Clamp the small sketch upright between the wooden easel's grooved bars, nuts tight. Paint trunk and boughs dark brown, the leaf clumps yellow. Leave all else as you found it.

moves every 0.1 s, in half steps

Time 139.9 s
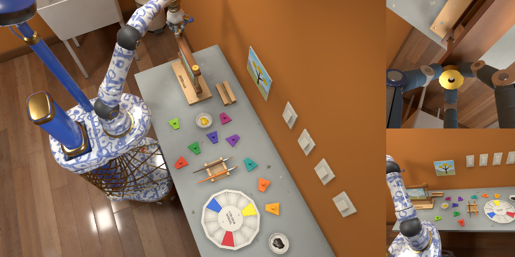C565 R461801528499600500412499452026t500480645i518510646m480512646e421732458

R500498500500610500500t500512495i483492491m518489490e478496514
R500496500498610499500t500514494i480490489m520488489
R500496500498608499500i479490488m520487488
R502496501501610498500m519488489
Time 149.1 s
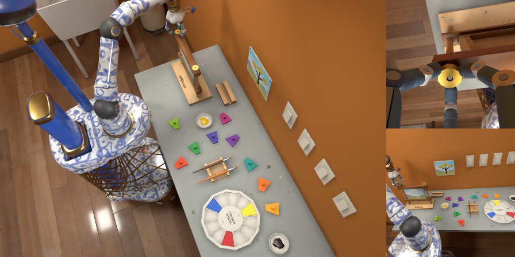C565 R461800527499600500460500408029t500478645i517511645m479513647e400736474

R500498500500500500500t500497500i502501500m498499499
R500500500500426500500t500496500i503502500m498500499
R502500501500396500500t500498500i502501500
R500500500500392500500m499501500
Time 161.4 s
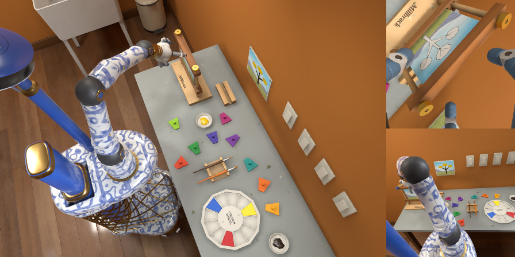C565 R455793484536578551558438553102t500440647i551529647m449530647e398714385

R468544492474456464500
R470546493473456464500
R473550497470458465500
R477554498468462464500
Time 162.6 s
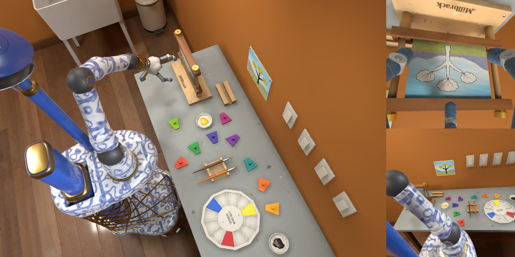C565 R446818482556574536485467593102t500440647i551529647m449530647e385721402

hold
R510506478497494503500t500503500i499499500m501499500
R523514453490488507500t500508500i493496500m507496500
R537520427487484509500t500504500i498499500m502499500
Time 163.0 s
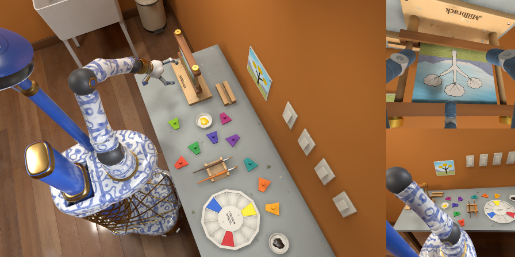C565 R448819478553577536482469593098t500443647i550529647m450529647e388719399

R544526408484482510500t500506500i495497500m505497500
R548528399484484510500t500508500i492496500m507496500
R549528397485486509500i490494500m510494500
R548530399486490507500t500506500i490494500m510494500
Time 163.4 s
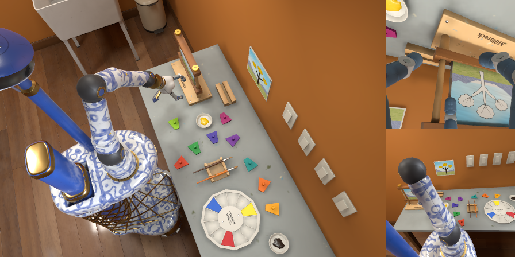C565 R459826454543584532471479593077t500453647i540523647m459523647e398715389

R548530399484494506500t500508500i490494500m510494500
R548530399484496506500t500512500i489494500m511494500
R550530400485498504500t500512500i489494500m511494500
R550530400483500503500t500513500i489494500m511494500
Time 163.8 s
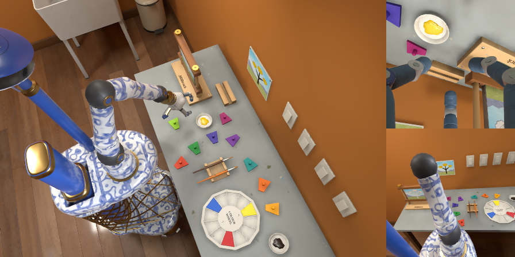C565 R469832434540588525469487594054t500464647i530517647m470517647e407714382

R549530401482502505500t500504499i495497499m505497499
R551530402481504507500t500513496i485492494m514492494
R551530400481506507500t500504500i497498500m504498500
R550532400481504509500t500504501i498499501m502499501
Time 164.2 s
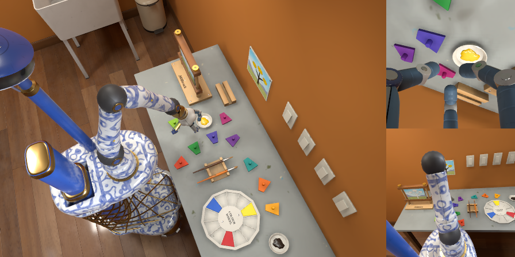C565 R481840410535593511471500596030t500475646i519511645m481511645e417716378

R550532400480504511500t500501502i502501503m499501503
R551532400478504514500t500506498i493496497m507496497
R550532400477502518500t500515494i481489491m519489491
R549532401475498522500t500501500i501500500m499500500
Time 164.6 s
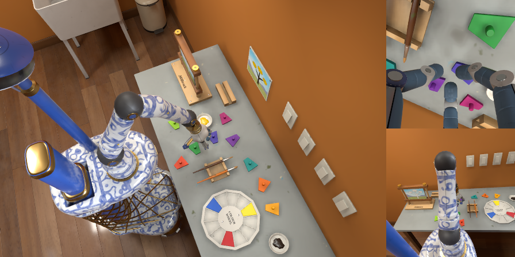C565 R490846390525597497472510596018t500481645i514508644m486508644e430720373

R547530405476496524500t500496502
R539526423479496521500i511506505
R527518444486496518500m495503502
R516510465491498511500
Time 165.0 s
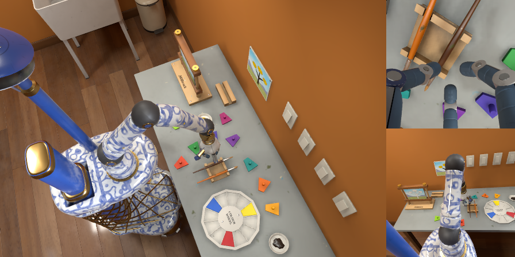C565 R498852372508598483466519592029t500477646i519511646m480511646e443728368

R507504484494500504500
R502500495497500501500
hold
hold
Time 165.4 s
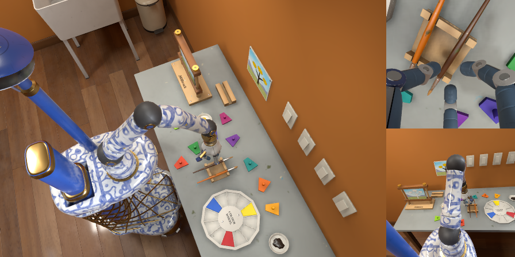C565 R499853371507598481466520592030t500477647i520511646m480511646e445729367

R500500500
R500504500
R502526495
R506546492
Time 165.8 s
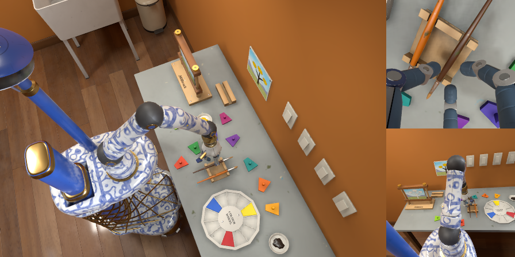C565 R499857370507598481466520592030t500477647i520511646m480511646e446730368

R507550494500498500500
R503542497
R501530498
R500520500
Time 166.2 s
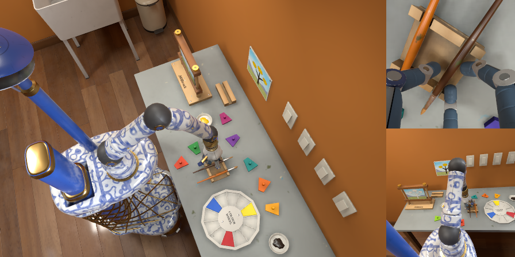C565 R500865369507598481465520592030t500477647i520511646m480511646e452736369

R500510500
hold
hold
Rt500503500i498499500m501499501
Rt500508500i493496500m506496501
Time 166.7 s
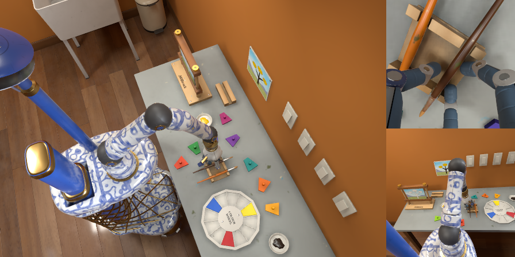C565 R500866369507598481465520592029t500477647i520511647m481511646e453737370

Rt500512500i490494500m510494500
Rt500502499i497498499m504498499
Rt500509495i488493493m512493493
Rt500517490i481488486m519488486
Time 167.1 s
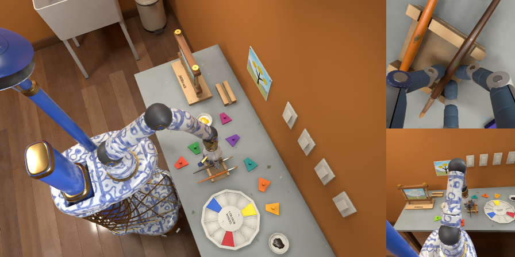C565 R500866369507598481465520592011t500484646i510507644m490507645e453737370

Rt500522488i477486483m523485483
Rt500520489m518487486
Rt500521489i483487487
Rt500521488
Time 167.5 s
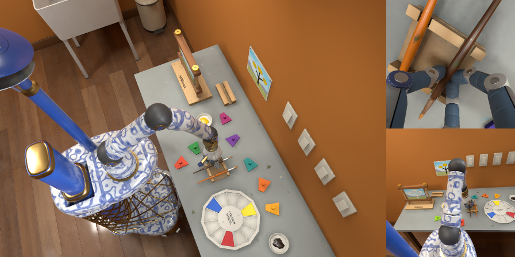C565 R500866369507598481465520592005t500485646i506506642m495506642e453737370

hold
R500498500
R500492500
R499482502
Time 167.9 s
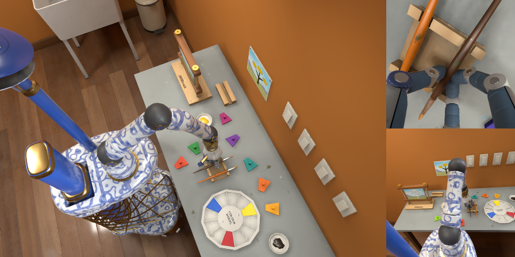C565 R500865369507598481465520592005t500485646i505506642m495506642e452736369

R497466501
R500452500
R502438496501504498500e463466494
R507432490501512494500
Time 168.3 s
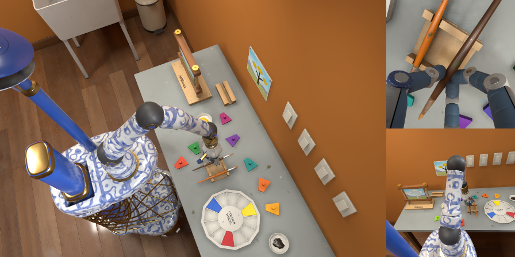C565 R500853369508598481468520592005t500485646i505506642m495506642e446730368

R515446476501530487500
R525468463504550482500
R534482454506560476500
R538488449508564473500
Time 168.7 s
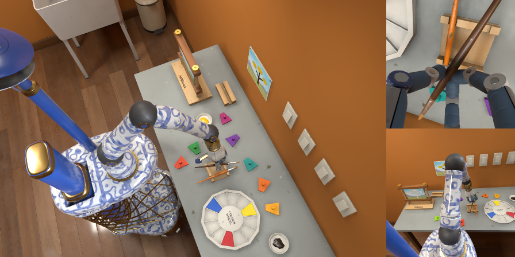C565 R506846360516597480507519598005t500485646i505506642m495506642e442727367

R537490447510566472500
R538492445511566470500
R538492445512564468500
R538490445514562469500
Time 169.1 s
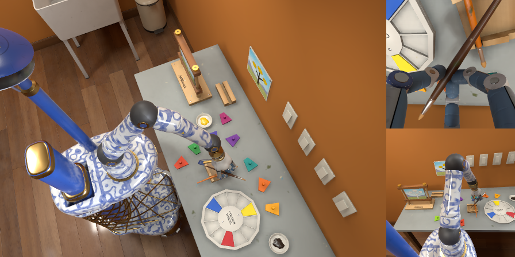C565 R514845350526594479551505586005t500485646i505506642m495506642e442727367

R541490444515562467500
R541494442516562465500
R541494442518560464500
R540492439519558463500
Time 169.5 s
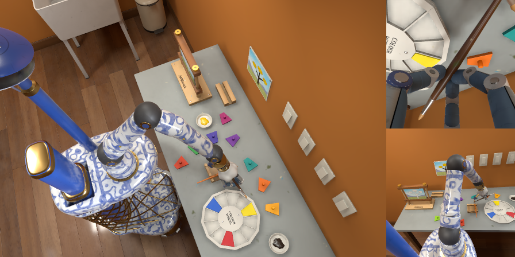C565 R525843336540588476584474547005t500485646i505506642m495506642e445729367

R541494437520556461500
R543494438521556459500
R544494436522554457500
R545494435522552455500
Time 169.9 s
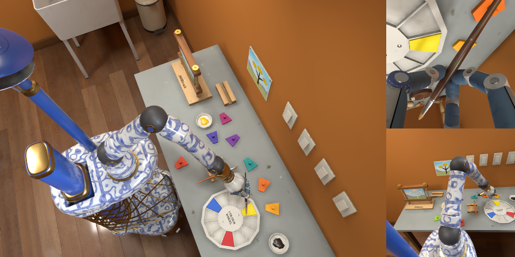C565 R535841322555578470583444504005t500485646i505506642m495506642e450733365

R543494434523550453500
R543494434526548452500
R543494434527546451500
R543494434527546451500
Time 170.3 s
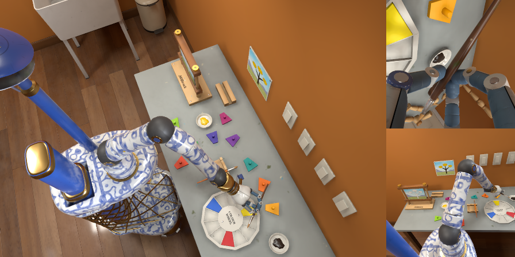C565 R545840306567563461552422464005t500485646i505506642m495506642e455738357

R543494434527542449500
R542494436528540447500
R543494434531538446500
R542494436532534444500
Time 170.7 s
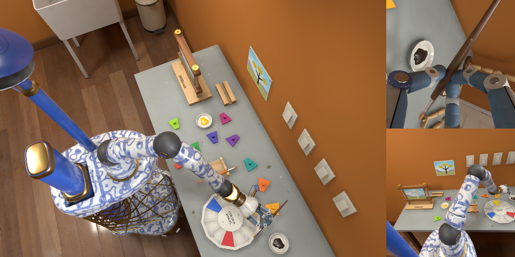C565 R554838293574547452511421440005t500485646i505506642m495506642e460747346

R539496438534530443500
R537496442536526444500
R535496446538524445500
R534498449540522446500
